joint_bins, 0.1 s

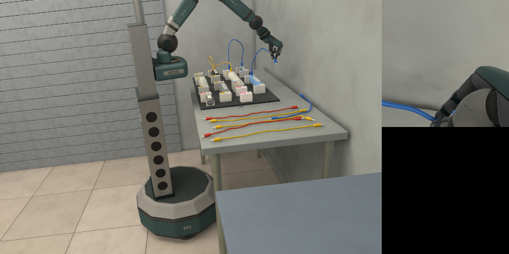R joints 11 31 102 12 29, 663 -82 1020, 7 28 -96, 83 -55 -10, 0, tips 15 38 126, 16 54 126, 6 45 62. Torso joints 686. Base. Camera -169 -1700 1371, 16 91 -39, 97 -22 -10

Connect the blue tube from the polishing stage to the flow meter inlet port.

128 128 127 131 106 0 128 128 128 128 128 128 128 128 128 128 128 128 128
